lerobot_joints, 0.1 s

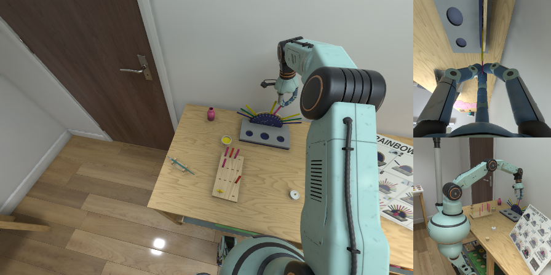R joints -5 54 54 -18 72 41, 657 -15 197, -2 -28 -96, 86 -49 13, 2, tips 0 -9 147, 8 5 147, -7 4 146. Torso joints 317. Base. Head 12 57. Camera 37 225 756, 53 11 -84, 21 -98 0
{"j1.pos": -4.8, "j2.pos": 53.6, "j3.pos": 53.9, "j4.pos": -17.6, "j5.pos": 71.6, "j6.pos": 41.3, "grip.pos": 1, "thumb_x.pos": 0.0, "thumb_y.pos": -8.6, "thumb_z.pos": 146.8, "index_x.pos": 8.3, "index_y.pos": 4.9, "index_z.pos": 146.9, "middle_x.pos": -6.7, "middle_y.pos": 4.3, "middle_z.pos": 146.2, "t1.pos": 317.0, "forward.pos": 0.0, "left.pos": 0.0, "turn_left.pos": 0.0, "pan.pos": 12.1, "tilt.pos": 57.0}

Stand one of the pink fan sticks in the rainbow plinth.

{"j1.pos": -4.8, "j2.pos": 53.6, "j3.pos": 53.9, "j4.pos": -17.6, "j5.pos": 71.5, "j6.pos": 41.3, "grip.pos": 8, "thumb_x.pos": 0.0, "thumb_y.pos": -14.8, "thumb_z.pos": 146.8, "index_x.pos": 13.4, "index_y.pos": 7.5, "index_z.pos": 146.9, "middle_x.pos": -11.4, "middle_y.pos": 6.8, "middle_z.pos": 146.2, "t1.pos": 317.0, "forward.pos": 0.0, "left.pos": 0.1, "turn_left.pos": 0.0, "pan.pos": 12.0, "tilt.pos": 56.9}
